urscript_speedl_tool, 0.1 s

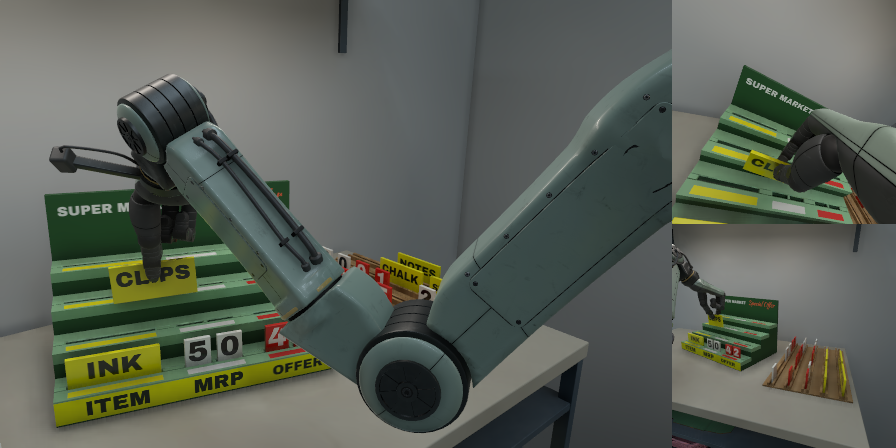R -238 254 686, -14 98 12, -15 -14 98, 0, tips 19 47 148, 22 67 150, 8 54 76, -13 52 68. Base. Camera 416, 1 27 96, 100 -3 0

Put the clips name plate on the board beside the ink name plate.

speedl(in_tool([0.158, -0.078, 0.094, 0.04, -0.03, -0.35]), a=5)
rq_move(255)
set_thumb([0.000, 0.000, 0.000])
set_index([0.000, 0.000, 0.000])
set_middle([0.000, 0.000, 0.000])
set_ring([0.000, 0.000, 0.000])
set_base([0.000, 0.000, 0.00])
